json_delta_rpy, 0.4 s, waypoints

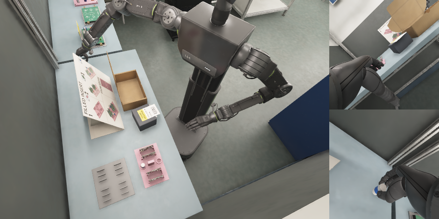R 351 -719 932, 0 0 -100, 70 -71 0, 11, tips 12 25 104, 21 50 105, 5 48 105, -8 35 47, -18 35 43. L 242 128 904, 37 -28 -88, -75 47 -47, 81, tips 13 10 103, 18 -89 104, 3 -90 105, -11 -90 102, -24 -88 86. Base. Camera 734 232 1839, -43 -28 -86, -63 77 7

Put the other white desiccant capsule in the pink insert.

{"right": {"position": {"x": -1.3, "y": 1.9, "z": 1.7}, "rotation": {"roll": -0.1, "pitch": -0.1, "yaw": 0.0}, "grip": 0.00, "thumb": {"thumb_x": 0.3, "thumb_y": 10.9, "thumb_z": -3.0}, "index": {"index_x": -1.0, "index_y": -4.4, "index_z": -1.5}, "middle": {"middle_x": -0.1, "middle_y": -5.7, "middle_z": -2.6}, "ring": {"ring_x": -1.0, "ring_y": 1.0, "ring_z": -1.0}, "little": {"little_x": 0.4, "little_y": -0.7, "little_z": 0.1}}, "left": {"position": {"x": -1.3, "y": 1.4, "z": 0.1}, "rotation": {"roll": -0.1, "pitch": -0.1, "yaw": 0.0}}, "base": {"forward": -1.9, "left": 2.9, "turn_left": 0.0}}
